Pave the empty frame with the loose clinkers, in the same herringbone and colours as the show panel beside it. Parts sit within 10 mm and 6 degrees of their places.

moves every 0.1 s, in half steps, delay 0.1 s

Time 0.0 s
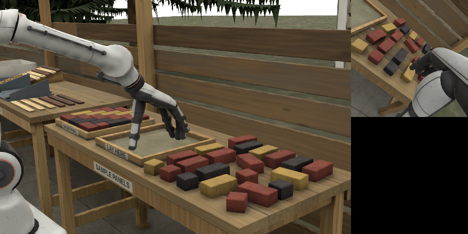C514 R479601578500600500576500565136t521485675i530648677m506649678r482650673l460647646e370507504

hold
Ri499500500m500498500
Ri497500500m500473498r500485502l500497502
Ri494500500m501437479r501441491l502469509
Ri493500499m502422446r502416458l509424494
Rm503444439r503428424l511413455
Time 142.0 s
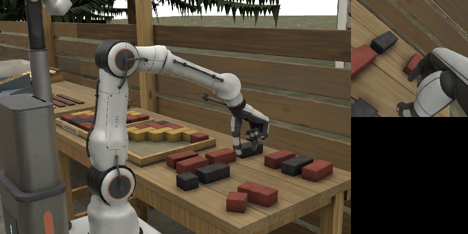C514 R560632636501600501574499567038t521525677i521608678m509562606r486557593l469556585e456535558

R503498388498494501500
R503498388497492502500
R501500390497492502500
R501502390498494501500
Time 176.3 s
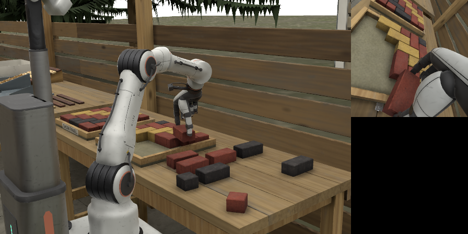C514 R500629707500600499465501594077t521500677i522632679m509564589r485561579l469560572e467545588

R407496552501478502500
R407496552503478500500
R415494549503480500500
R425494543501484502500
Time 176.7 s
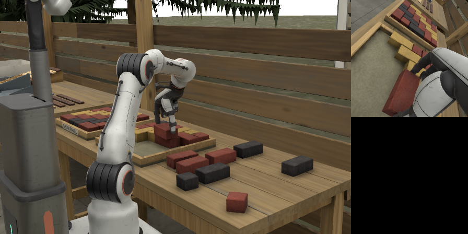C514 R481629719501600499449501586077t521500677i522632679m509564589r485561579l469560572e464550597

R444494532501488502500
R462494522504492502500
R480494509
R491494501501500502500
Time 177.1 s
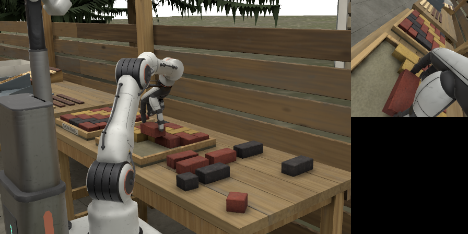C514 R468630727501600500441501580077t521500677i522632679m509564589r485561579l469560572e462554604

R499492498
hold
hold
hold
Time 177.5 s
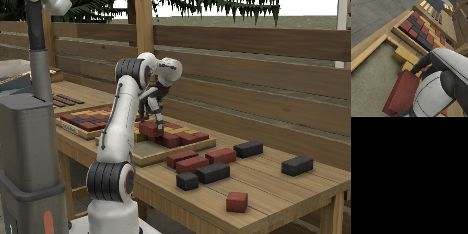C514 R467630728500600500441500580077t521500677i522632679m509564589r485561579l469560572e462554605

hold
R501492494
hold
R502492496
hold
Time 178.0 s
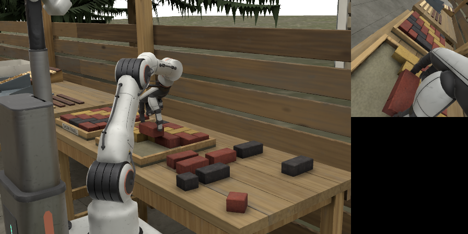C514 R467630727500600500441500580077t521500677i522632679m509564589r485561579l469560572e462554604

hold
R499510498
R497528500
R499542498
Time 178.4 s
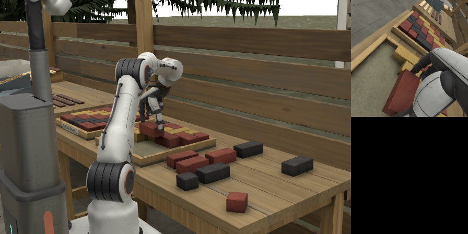C514 R467630727500600500441500581077t521500677i522632679m509564589r485561579l469560572e462554605

R499540498
R502534499
R503526500
R504516499
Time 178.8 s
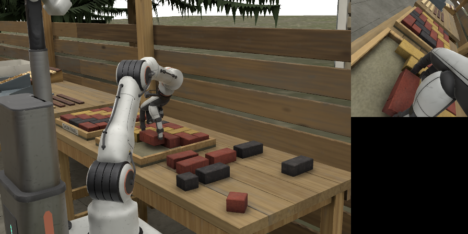C514 R467640728500600500441500580077t521500677i522632679m509564589r485561579l469560572e463555606

R502510499t501531500i501471501
R500502497t500511501i500490501
Rt500499500i500501500
Ri500501500
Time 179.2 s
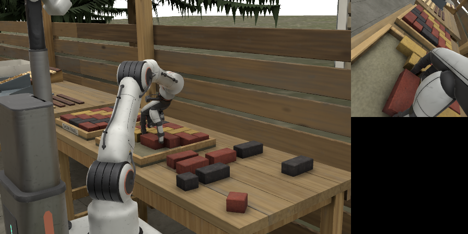C514 R468644728500600500441500581078t521499677i521633679m509564589r485561579l469560572e463556607

R500496497501500502500t500499500
R501492494508500504500
R503488493514500510500
R503484493517500515500
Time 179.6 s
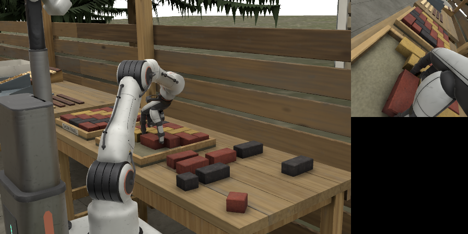C514 R467643728498600503441496580081t521497677i521635678m509564589r485561579l469560572e463556606

R500486497517500515500
R491490509511500509500
R482496520r501500500l499500500
R479498522t500504501
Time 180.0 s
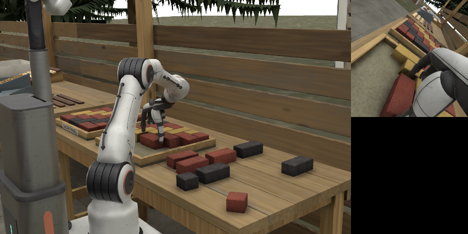C514 R467641730490599513442483579085t521493676i522634679m509564589r485561579l469560572e464553603

R479498519t500507501
R488498511t500507501
Rt500509502r499500500l501500500
Rt500508502
